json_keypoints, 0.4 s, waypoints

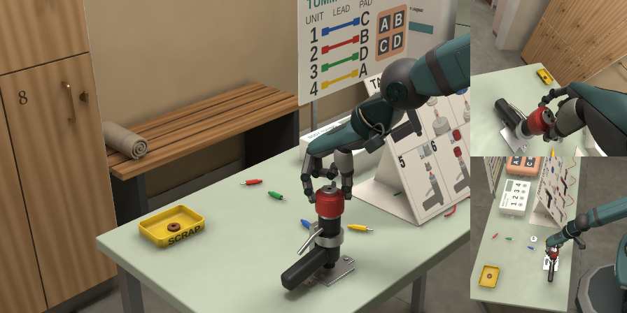R 473 164 157, 0 0 -100, 94 33 0, 15, tips -4 25 125, 34 67 125, 6 43 70. Camera -244 815 704, 75 -49 -44, -57 -82 -5
{"arm": {"points": [473.1, 163.7, 276.5, 456.7, 158.1, 156.5, 489.7, 169.8, 156.6], "thumb": [-4.0, 25.1, 124.8], "index": [34.5, 66.9, 125.3], "middle": [6.1, 43.4, 70.4]}}

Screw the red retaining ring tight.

{"arm": {"points": [473.3, 163.6, 276.4, 460.7, 159.3, 156.4, 485.9, 168.2, 156.4], "thumb": [13.5, 30.2, 122.8], "index": [20.4, 61.1, 122.6], "middle": [6.1, 43.4, 70.0]}}
